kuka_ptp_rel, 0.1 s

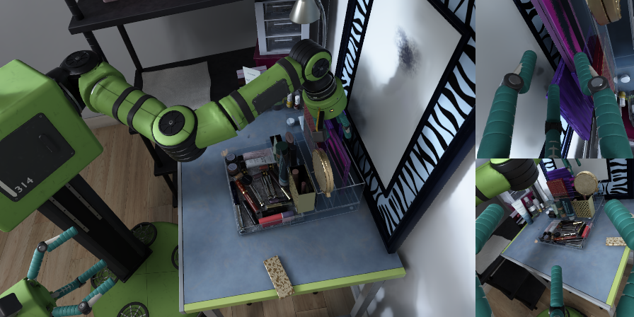R joints 23 29 -6 127 -79 67 -39, 412 -43 1131, 16 98 -7, 98 -15 14, 102. L joints 85 -6 75 74 -76 -84 72, 557 503 1003, 21 25 -94, -63 -71 -33, 45. Torso joints 723. Camera 772 -22 1619, -46 41 -78, 78 61 -14

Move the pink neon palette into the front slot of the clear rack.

R: PTP_REL {A1 -0.04, A2 0.02, A3 0.05, A4 0.03, A5 0.04, A6 0.01, A7 -0.01}
L: PTP_REL {A1 0.08, A2 0.19, A3 -0.07, A4 -0.49, A5 -0.03, A6 0.01, A7 0.30}
